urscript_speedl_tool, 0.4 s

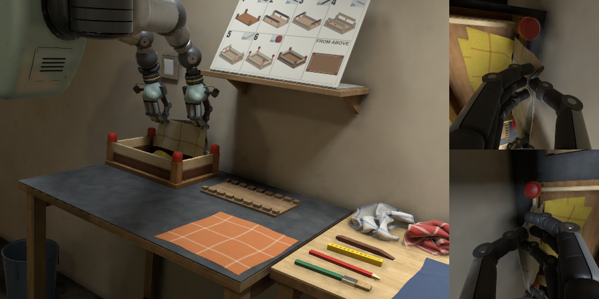R -46 301 1587, 26 95 17, -55 29 -78, 3, tips 0 -5 141, 23 10 144, 0 16 145, -23 -5 144. L -203 321 1689, 25 95 17, 55 -29 78, 1, tips 0 16 143, 23 4 144, 0 -2 146, -23 4 144. Base. Camera 480, 2 24 97, 100 -9 0

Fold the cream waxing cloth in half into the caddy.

speedl(in_tool([0.004, 0.004, 0.000, 0.00, 0.00, 0.00]), a=5) # right
rq_move(255) # right
set_thumb([0.000, 0.000, 0.000]) # right
set_index([0.000, 0.000, 0.000]) # right
set_middle([0.000, 0.000, 0.000]) # right
set_ring([0.000, 0.000, 0.000]) # right
speedl(in_tool([0.000, 0.000, 0.000, 0.00, 0.00, 0.00]), a=5) # left
rq_move(255) # left
set_thumb([0.000, 0.000, 0.000]) # left
set_index([0.000, 0.000, 0.000]) # left
set_middle([0.000, 0.000, 0.000]) # left
set_ring([0.000, 0.000, 0.000]) # left
set_base([0.000, 0.000, 0.000])
